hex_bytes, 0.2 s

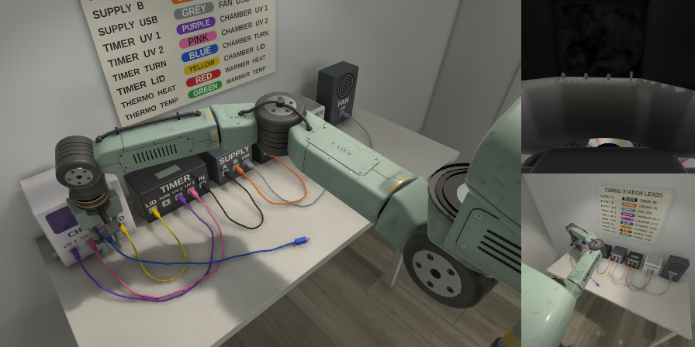R -358 594 516, -14 98 16, 76 0 65, 22. Base. Camera 647, -2 63 77, 100 3 0

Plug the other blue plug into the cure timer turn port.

8038017E3800800800D12800800800
